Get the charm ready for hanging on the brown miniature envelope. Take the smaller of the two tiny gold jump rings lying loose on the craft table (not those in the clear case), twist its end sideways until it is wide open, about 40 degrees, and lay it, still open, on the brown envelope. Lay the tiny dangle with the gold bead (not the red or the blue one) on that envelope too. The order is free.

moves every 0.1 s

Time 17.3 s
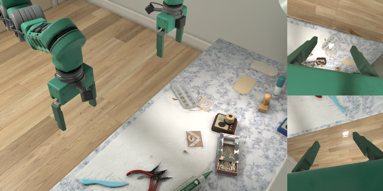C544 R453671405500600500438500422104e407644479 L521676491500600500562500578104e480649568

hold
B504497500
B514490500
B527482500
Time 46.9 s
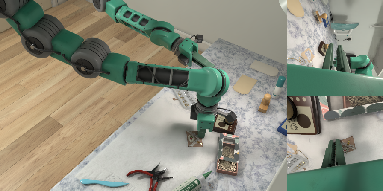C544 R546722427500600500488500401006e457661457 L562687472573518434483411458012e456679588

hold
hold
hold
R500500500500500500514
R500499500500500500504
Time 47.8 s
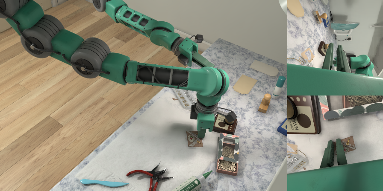C544 R546722427500600500488500401010e457661457 L562688472573518434483411458012e456679588

hold
hold
R500491500
R499481500
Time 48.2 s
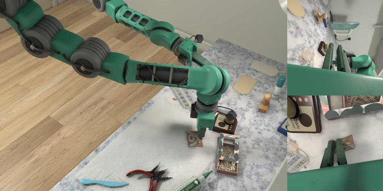C544 R546719427500600500488500401010e457661457 L562688472573518434483411458012e456679588

R497472499
R493467497
R490463497
R490465497
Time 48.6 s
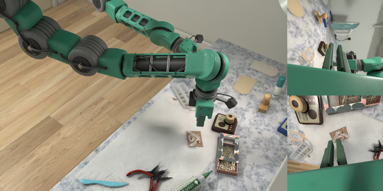C544 R543705426501600500488500401010e455659457 L562688472573518434483411458012e456679588

R494477498
hold
hold
hold
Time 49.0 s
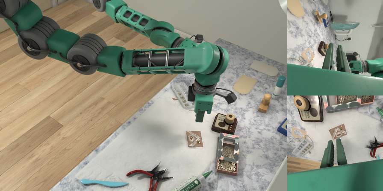C544 R542701426500600500488500401010e455657457 L562688472573518434483411458012e456679588

hold
hold
hold
hold
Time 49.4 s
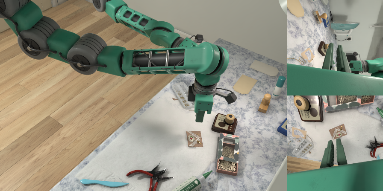C544 R542701426500600500488500401010e455657457 L562688472573518434483411458012e456679588

hold
hold
hold
hold
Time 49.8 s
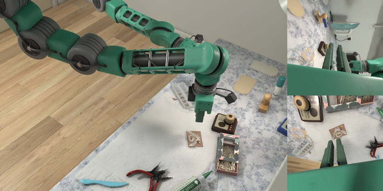C544 R542701426500600500488500401010e455657457 L562688472573518434483411458012e456679588

done
